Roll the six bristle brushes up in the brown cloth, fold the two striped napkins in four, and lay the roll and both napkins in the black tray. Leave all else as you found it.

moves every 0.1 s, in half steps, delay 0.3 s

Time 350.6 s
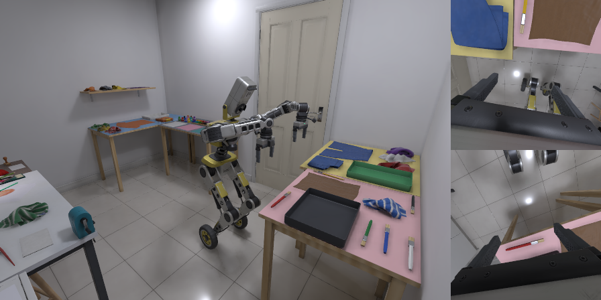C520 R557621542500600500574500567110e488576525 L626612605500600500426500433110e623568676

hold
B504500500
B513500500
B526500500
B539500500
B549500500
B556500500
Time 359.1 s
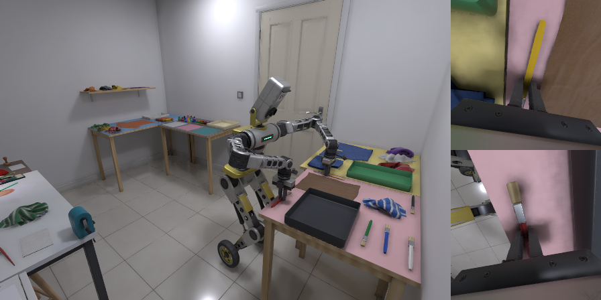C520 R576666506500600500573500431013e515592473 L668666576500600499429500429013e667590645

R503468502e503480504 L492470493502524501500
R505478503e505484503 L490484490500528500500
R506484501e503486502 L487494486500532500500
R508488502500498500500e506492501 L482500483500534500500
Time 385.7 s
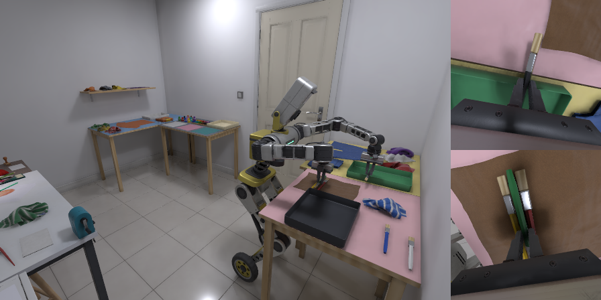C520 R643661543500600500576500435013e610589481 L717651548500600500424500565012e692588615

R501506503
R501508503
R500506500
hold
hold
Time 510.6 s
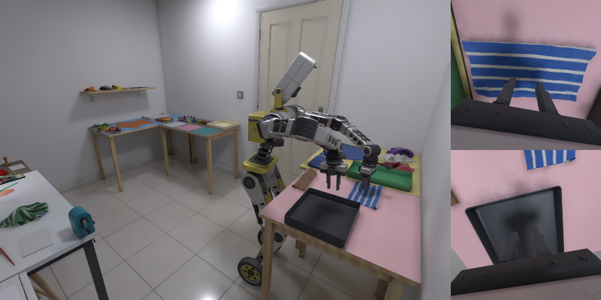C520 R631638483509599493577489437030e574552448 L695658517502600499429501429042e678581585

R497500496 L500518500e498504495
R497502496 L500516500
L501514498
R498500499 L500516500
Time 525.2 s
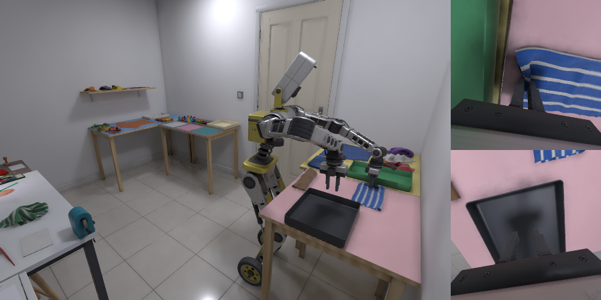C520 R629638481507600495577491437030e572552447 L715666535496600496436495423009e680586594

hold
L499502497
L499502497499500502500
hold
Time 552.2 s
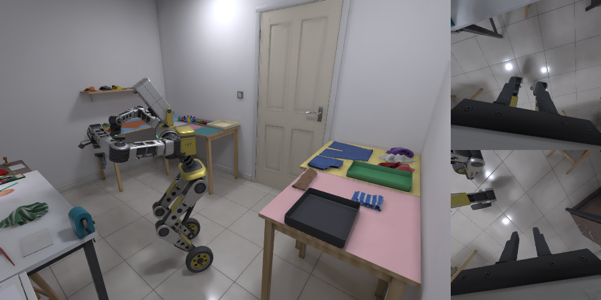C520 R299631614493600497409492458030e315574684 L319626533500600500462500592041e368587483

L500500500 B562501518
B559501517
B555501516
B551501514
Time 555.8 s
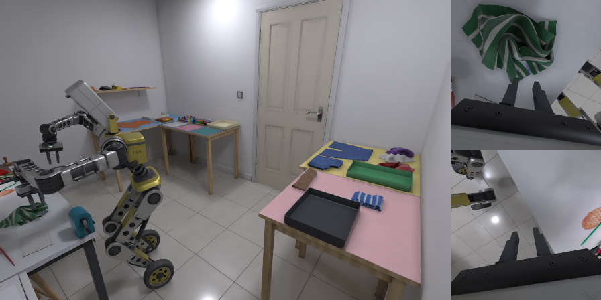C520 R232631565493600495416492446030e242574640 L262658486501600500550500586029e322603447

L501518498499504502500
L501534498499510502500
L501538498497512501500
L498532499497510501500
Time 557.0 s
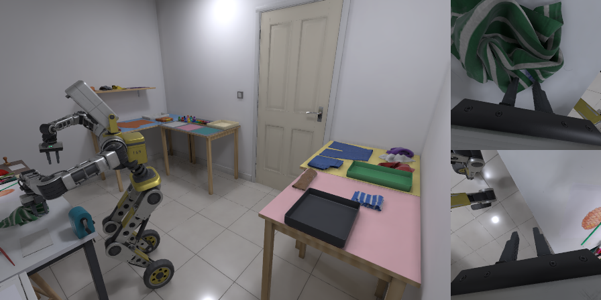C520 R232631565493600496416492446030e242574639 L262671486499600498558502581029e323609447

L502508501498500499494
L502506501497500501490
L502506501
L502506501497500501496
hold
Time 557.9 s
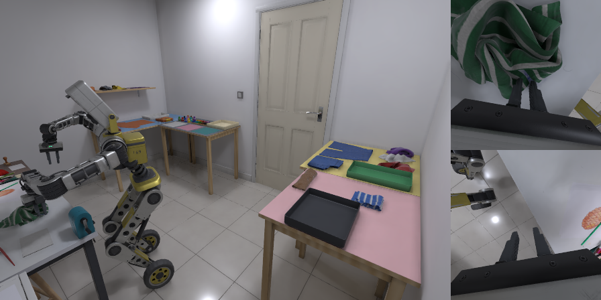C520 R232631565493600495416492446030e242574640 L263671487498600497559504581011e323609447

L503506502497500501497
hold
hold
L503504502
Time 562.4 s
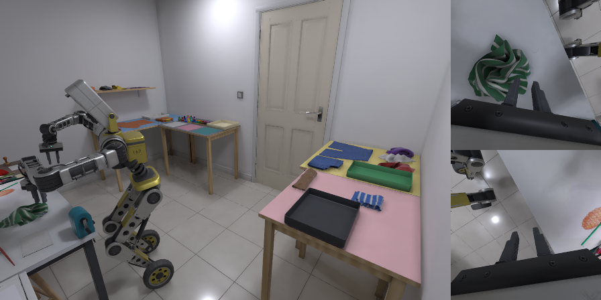C520 R232631565493600496416492446030e242574640 L262656492497600499600503501028e320601448

L498516503501528498500
L499510502501516498500
L500504500
hold
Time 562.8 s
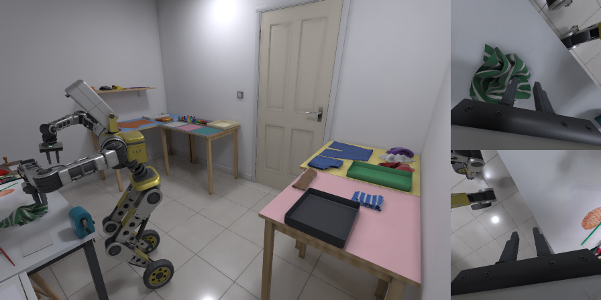C520 R232631565493600495416492446030e242574640 L261659492500600500598500478032e319603449

hold
L490488490500488500500
L479478481500474500500
L475474479500468500500
L475476479500468500500
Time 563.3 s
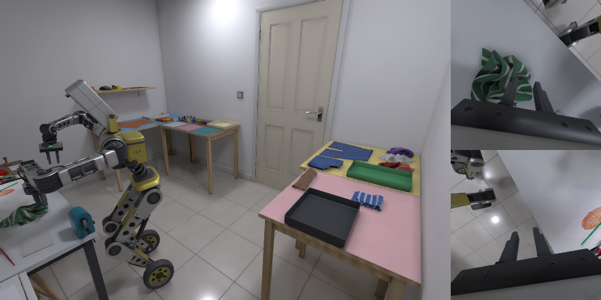C520 R232631565493600496416492446030e242574640 L261660492501600500597499477032e318602449

L475480479499468502500
L475484479499468502500
L474486476500468500500
L474488476500468500500
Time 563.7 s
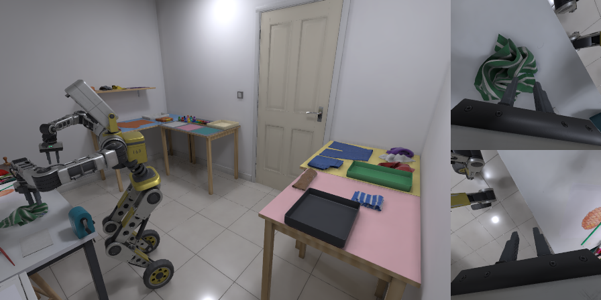C520 R232631565493600496416492446030e242574639 L255654487500600500600500501032e317600450

L473492478500468500500
L473496478500470500500e488492509
L474500476500470500500e488494509
L474502476500470500500e484496512
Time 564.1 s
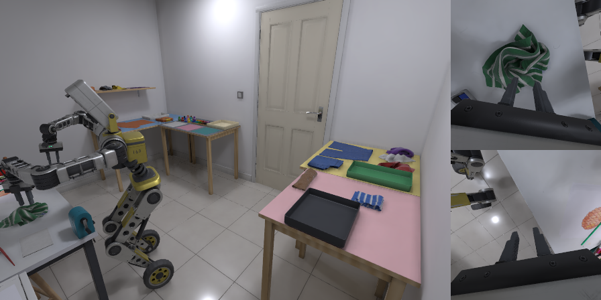C520 R232631565493600496416492446030e242574639 L250652482500600500597500526032e315599452

L474504476500468500500
L473504475499468502500
L473508475499470502500
L474510474500470500500
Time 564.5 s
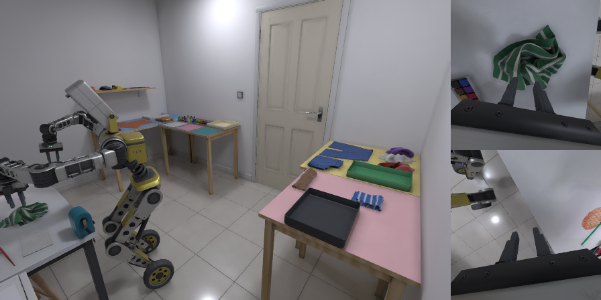C520 R232631565493600495416492446030e242574639 L244651477501600500588499548032e312598454

L474514474500470500500
L474516474498470499500
L473516475498470499500
L472518473500470500500
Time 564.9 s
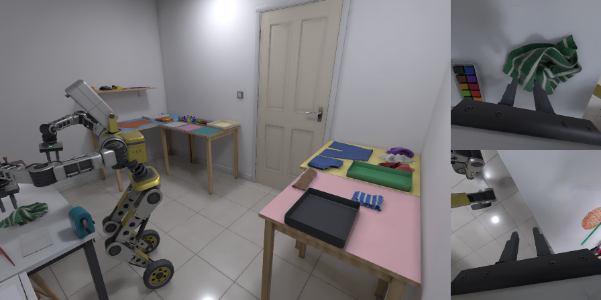C520 R232631565493600496416492446030e242574639 L238653472500600500574499567032e308600458

L472522473499470502500
L473524475499470502500
L484516484500482500500
hold
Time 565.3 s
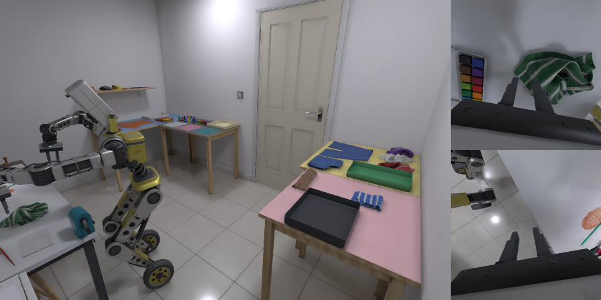C520 R232631565493600496416492446030e242574639 L232657465501600500556499583032e303602464

hold
hold
L503516502
L507534504
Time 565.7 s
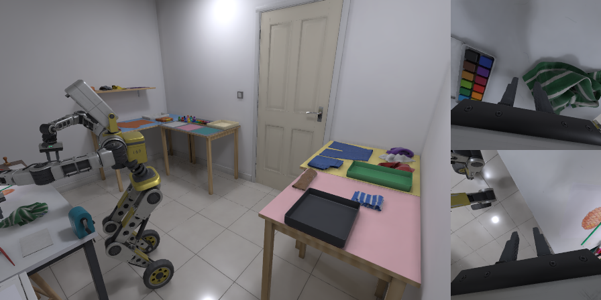C520 R232631565493600496416492446030e242574639 L229660463501600500547499588032e301602467

L506540501
L503534502
L502530501
L502528501
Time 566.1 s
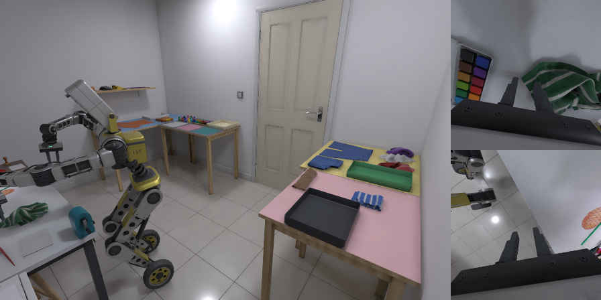C520 R232631565493600496416492446030e242574640 L230665463501600500547500588032e302605466

L500516500
hold
L500504500500500500497
hold
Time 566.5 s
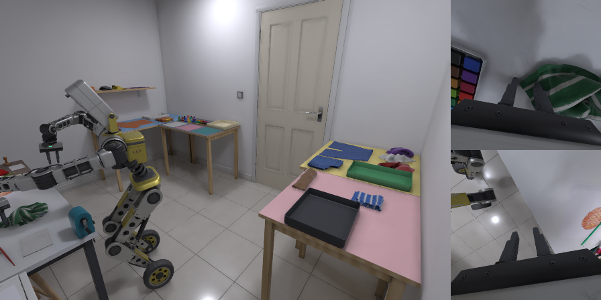C520 R232631565493600495416492446030e242574640 L230671463501600500547500588032e302608467

hold
hold
hold
L500504500500500500494
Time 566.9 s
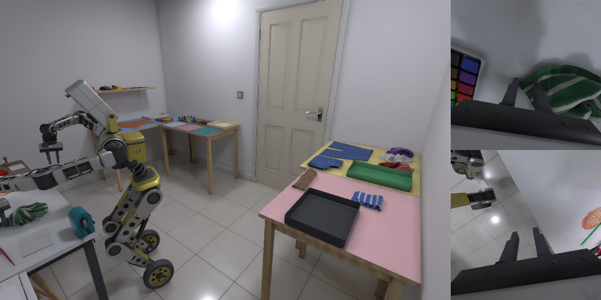C520 R232631565493600495416492446030e242574640 L230671463501600500547499588029e302608467

hold
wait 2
L500504500500500500496
hold
hold
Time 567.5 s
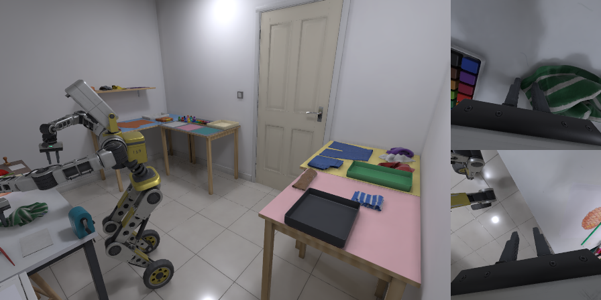C520 R232631565493600495416492446030e242574640 L230671464500600501547499588023e302608466

hold
L501504498498498499494
hold
L501504498500500500500
hold
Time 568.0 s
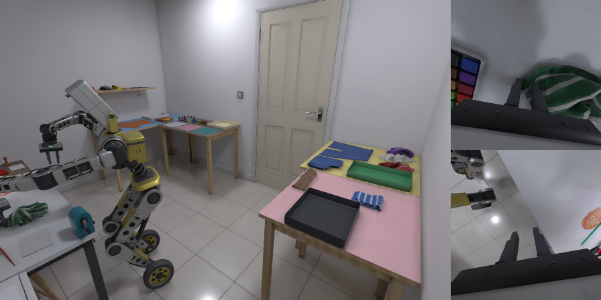C520 R232631565493600495416492446030e242574640 L230671464500600501547499588013e302608467

L500504500500500500496
hold
hold
hold
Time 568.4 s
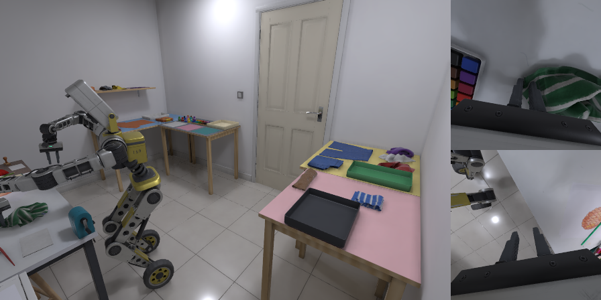C520 R232631565493600495416492446030e242574640 L230671464500600500547499588009e302608466

L500504500500500500497
hold
L500504500500500500505
hold
L500504500500500500495
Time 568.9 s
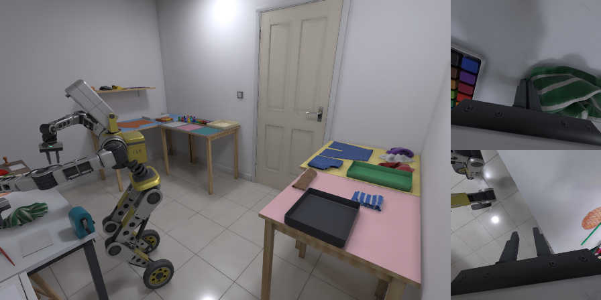C520 R232631565493600495416492446030e242574639 L230671464500600500547499588002e302608466

hold
hold
hold
hold
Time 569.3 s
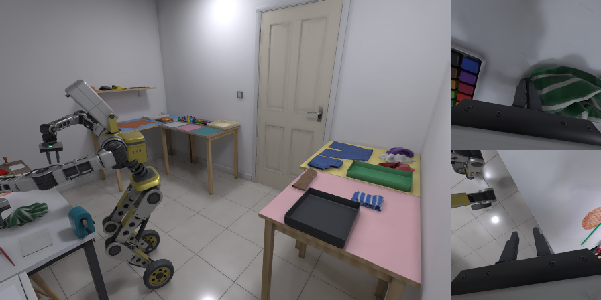C520 R232631565493600495416492446030e242574640 L230671463500600500547500588002e302608466

hold
L502488501
L505472503
L507460504e507472483
L508456507500502500500
L508452509496506503500
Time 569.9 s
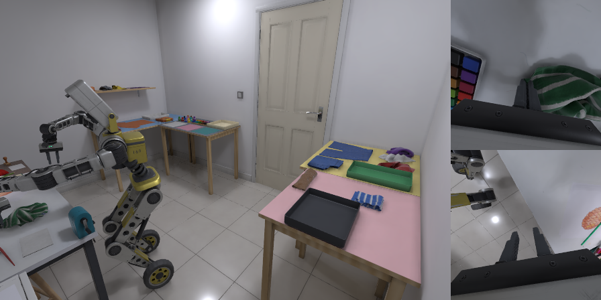C520 R232631565493600496416492446030e242574640 L231668464500600500547500588002e303607465

L513450510494512506500
L517446514495514509500
L521442516494514510500
L522440517492514509500
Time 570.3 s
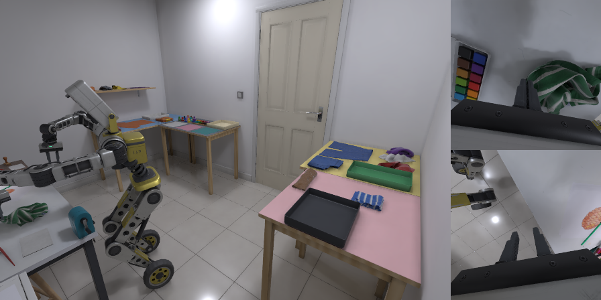C520 R232631565493600495416492446030e242574640 L233658466498600498551503586002e306601460

L524440518493516508500
L523436520493516508500
L521434516493514508500
L520436514491514508500e524464486
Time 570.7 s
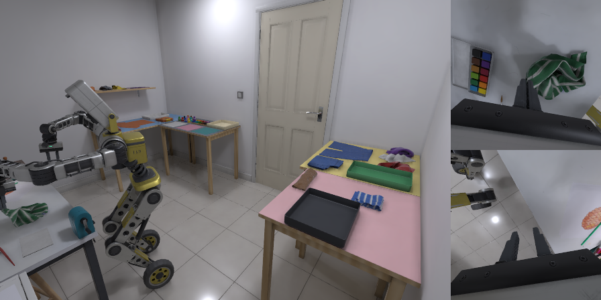C520 R232631565493600495416492446030e242574639 L238645469489599493560512579002e313595453

L517434510487516511500e523464488
L516432512486516513500e521464491
L516430509486516513500
L517430507487516511500
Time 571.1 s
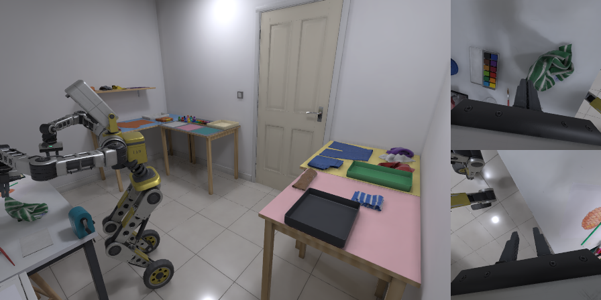C520 R232631565493600495416492446030e242574639 L242630473481597487567523571002e318588450

L517428507487514511500
L515426506486514513500
L516424504486516513500
L516422504486516513500
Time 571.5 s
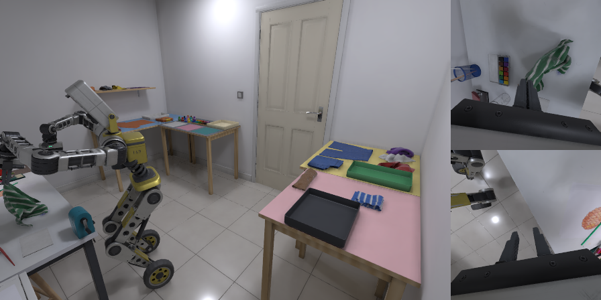C520 R232631565493600496416492446030e242574640 L246614475470593480572536559002e322580449

L515426506487514511500e520462502
L507454504492508507500
L502486501
hold
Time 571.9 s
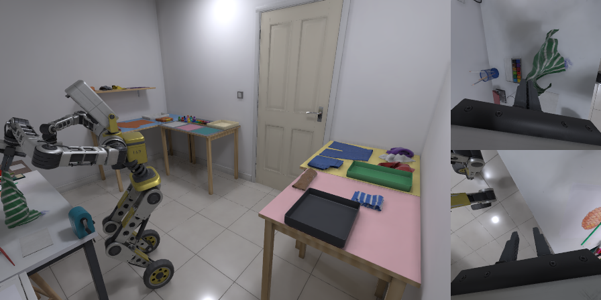C520 R232631565493600496416492446030e242574639 L250597476459587475574549546002e327573449

hold
hold
R500498500 L500500500
R500490500e500492500 L500490500e500490500
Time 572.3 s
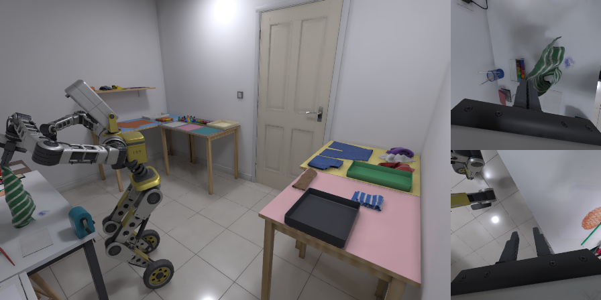C520 R232631565493600496417492446030e242574639 L250595476457587474574550545002e327572449

R500476500e500476500 L500476500e500476500
R500464500e500462500 L500462500e500464500
R500452500e500456500 L500452500e500456500
R500446500e500454500 L500448500e499452502
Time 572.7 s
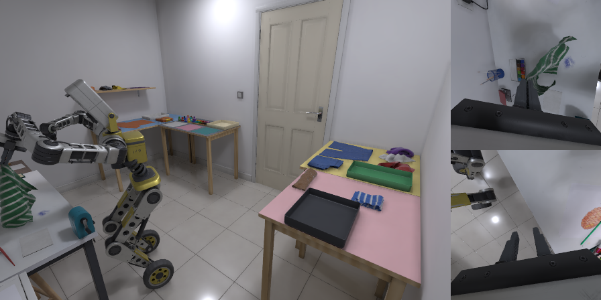C520 R232629565493600495416492446030e242571640 L250592476458587474574550545002e327569449

R500450500e500454500 L500452500e500454500
R500456500e500456500 L500456500e500456500
R500458500e500456500 L500456500e500456500
R500458500e500456500 L500456500e500456500
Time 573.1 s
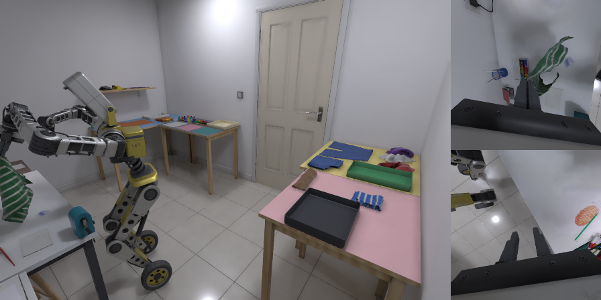C520 R232617565493600495416492446030e242561640 L250581476458587474574550545002e327559449

R500458500e500456500 L500458500e500456500
R500456500e500456500 L500456500e502456501
R500460500e500460500 L501460498e501460498
R500470500e498462499 L500472500e502464497
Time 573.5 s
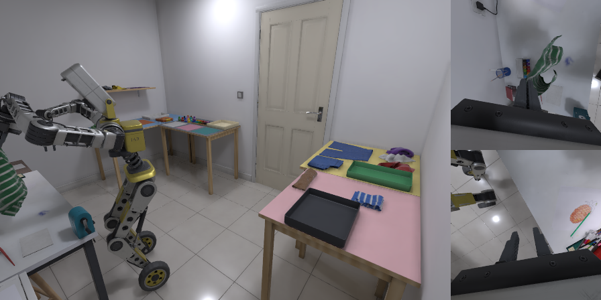C520 R232608565493600495416492446030e242551640 L250572476458587474574550545002e327549449

R500486500e498478499 L500486500
Re500494500
hold
hold
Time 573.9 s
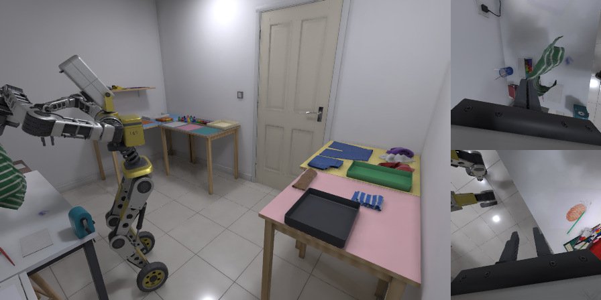C520 R232601565493600496417492446030e242544639 L250565476458587474574550545002e327542449

hold
hold
hold
hold
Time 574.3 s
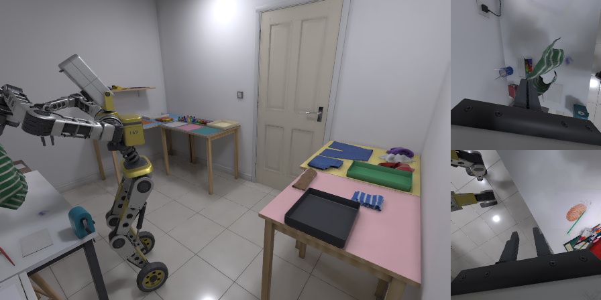C520 R232601565493600496416492446030e242544640 L250565476458587474574550545002e327542449

hold
hold
hold
hold
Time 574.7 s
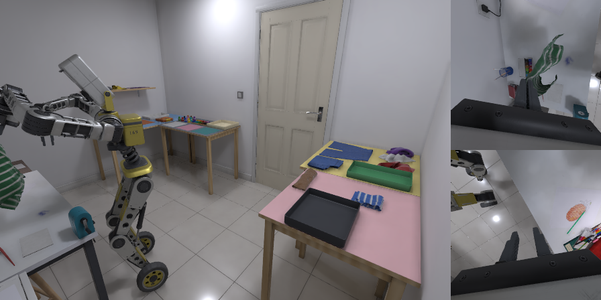C520 R232601565493600496416492446030e242544640 L250565476458587474574550545002e327542449

hold
hold
hold
hold
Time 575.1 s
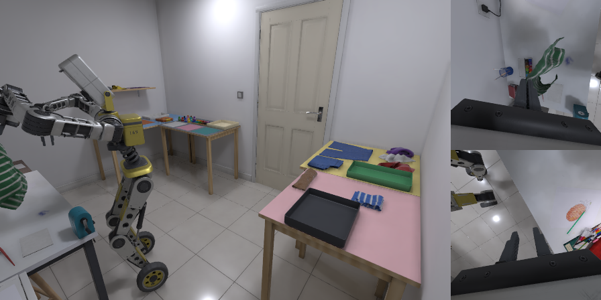C520 R232601565493600496416492446030e242544640 L250565476458587474574550545002e327542449

hold
hold
hold
hold
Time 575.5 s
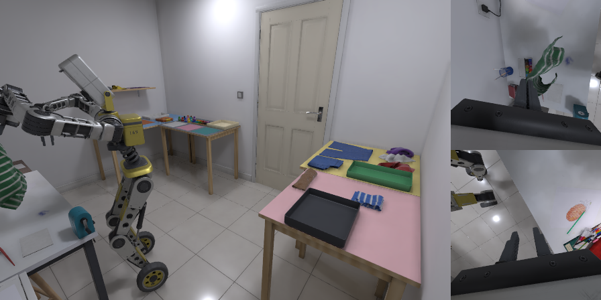C520 R232601565493600496416492446030e242544640 L250565476458587474574550545002e327542449

hold
hold
hold
hold
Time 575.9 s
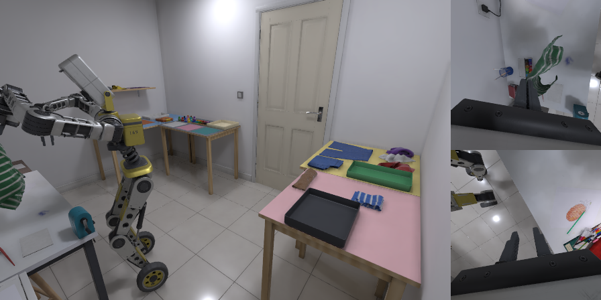C520 R232601565493600496416492446030e242544640 L250565476458587474574550545002e327542449

hold
hold
hold
hold
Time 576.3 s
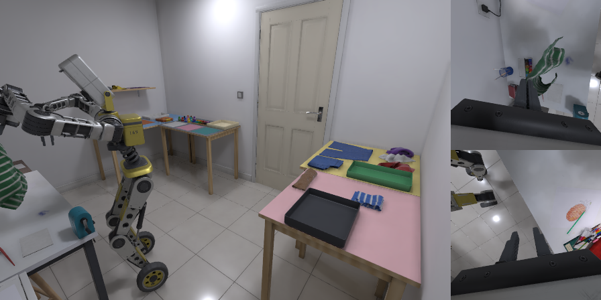C520 R232601565493600496416492446030e242544640 L250565476458587474574550545002e327542449

hold
hold
hold
hold
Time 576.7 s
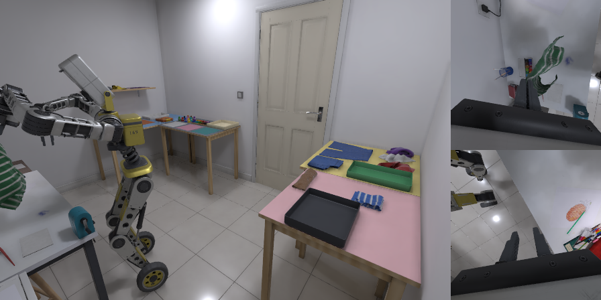C520 R232601565493600496416492446030e242544640 L250565476458587474574550545002e327542449

hold
hold
hold
hold
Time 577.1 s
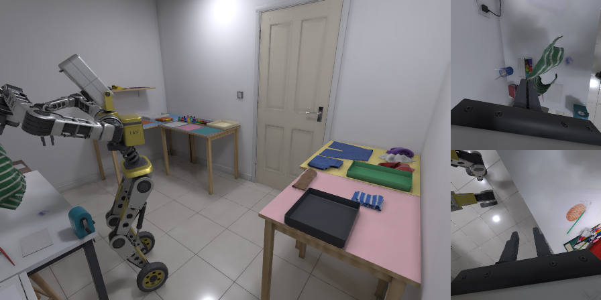C520 R232601565493600496416492446030e242544640 L250565476458587474574550545002e327542449

hold
hold
B498500500
B493500500
B486500500
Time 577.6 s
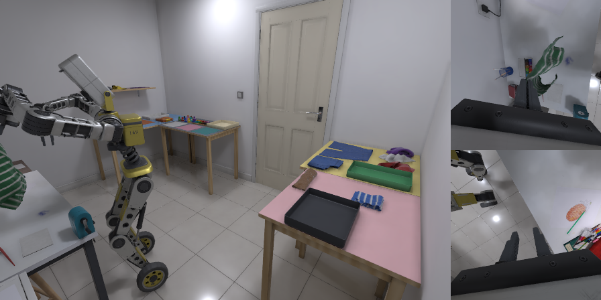C520 R232601565493600496416492446030e242544640 L250565476458587474574550545002e327542449

B479500500
B473500500
B467500500
B462500500
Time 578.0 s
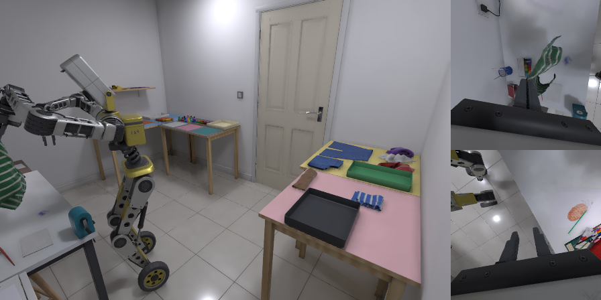C520 R235601567493600496416492446030e247544642 L253565478458587474574550545002e332542452

B457500500
B452500500
B447500500
B443500500
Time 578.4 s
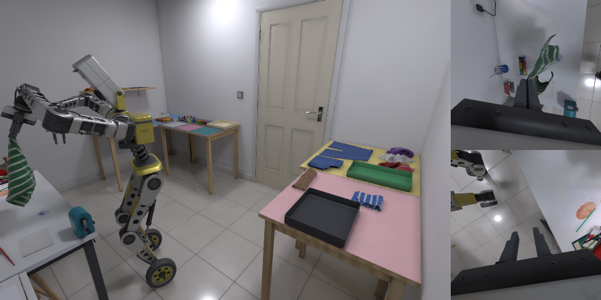C520 R249601575493600496416492446030e261544651 L266565486458587474574550545002e346542460

B439500500
B436500500
B434500499
B432500499
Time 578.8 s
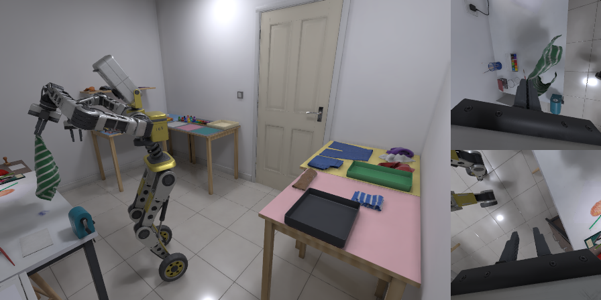C520 R269601588493600496416492446030e282544664 L287565498458587474574550545002e368542473

B430500500
B429500500
B428500500
B429500500
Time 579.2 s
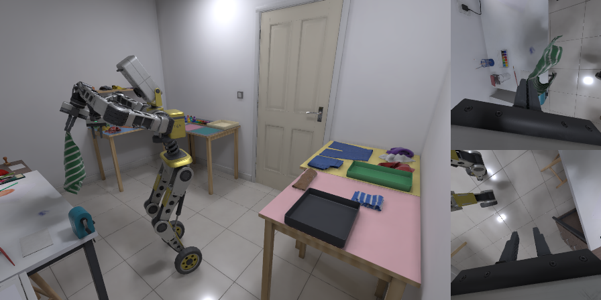C520 R295601603493600496416492446030e308544679 L313565514458587474574550545002e394542489

B430500500
B431500500
B433500500
B436500500
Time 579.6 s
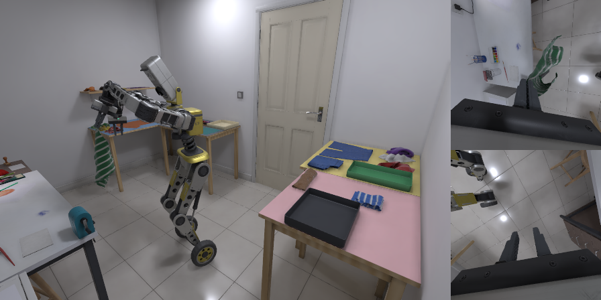C520 R322601620493600495416492446030e336544696 L340565530457587474574550545002e421542505

B439500500
B442500500
B447500500
B451500500
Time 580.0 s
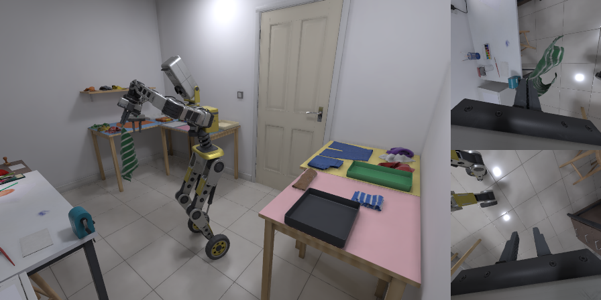C520 R348601635493600495416492446030e361544711 L366565545457587474574550545002e446542520

B456500500
B461500499
B467500499
B473500500
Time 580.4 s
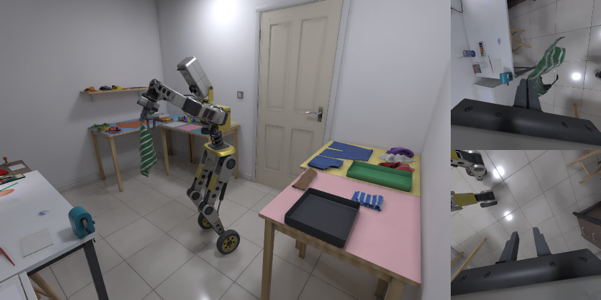C520 R368601646493600495416492446030e380544722 L385565557457587474574550545002e465542531

B479500501
B486500500
B492500500
hold
